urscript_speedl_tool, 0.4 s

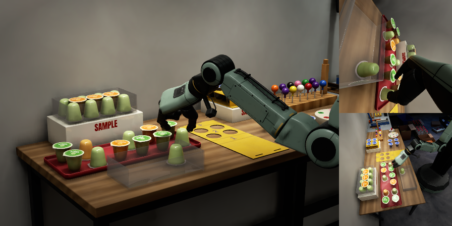R 23 501 1576, 10 81 58, -98 0 17, 28, tips 19 24 149, 20 88 150, 8 52 89, -14 48 80. Camera 588, 0 28 96, 100 1 0

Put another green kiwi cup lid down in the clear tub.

speedl(in_tool([-0.108, 0.005, 0.065, 0.06, 0.36, 0.07]), a=5)
rq_move(193)
set_thumb([0.000, 0.000, 0.000])
set_index([0.000, 0.000, 0.000])
set_middle([0.000, 0.000, 0.000])
set_ring([0.000, 0.000, 0.000])
